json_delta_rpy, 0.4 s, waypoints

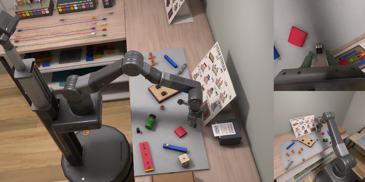R 724 -197 52, 0 0 -100, 47 88 0, 42. Base. Camera 524 -1143 1548, -6 63 -77, 99 -5 -12

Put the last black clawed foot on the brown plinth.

{"arm": {"position": {"x": 0.7, "y": -1.0, "z": -24.0}, "rotation": {"roll": 0.1, "pitch": 0.2, "yaw": 1.0}}}
